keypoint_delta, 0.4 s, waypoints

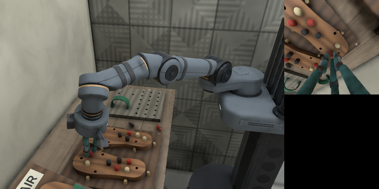R -187 595 579, -20 96 19, -28 13 -95, 19. Camera 648, 0 54 84, 100 0 0

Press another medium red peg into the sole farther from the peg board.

R500518499499501493503499507
